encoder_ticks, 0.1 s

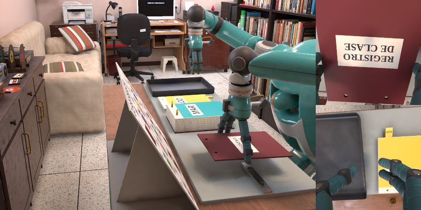R joints 119 101 -62 122 117 -103 -31, 392 -310 139, 0 0 -100, 10 99 0, 36, tips 0 -27 145, 12 26 147, -12 26 147. L joints 125 85 -84 104 -72 90 132, 504 278 74, 0 -2 -100, 9 100 -2, 126, tips 0 83 141, 12 -84 141, -12 -84 141. Torso joints 359. Base. Camera 932 1011 488, -26 -90 -34, -96 27 0
3405,3195,1340,3433,3375,879,1696,36,0,-27,145,12,26,147,-12,26,147,3474,3011,1096,3233,1225,3077,3545,126,0,83,141,12,-84,141,-12,-84,141,359,0,0,2048

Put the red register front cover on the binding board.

3405,3194,1340,3433,3374,879,1696,35,0,-27,145,12,25,147,-12,27,147,3437,3071,1095,3218,1209,3071,3463,126,0,69,146,12,-74,145,-12,-72,146,359,0,0,2048
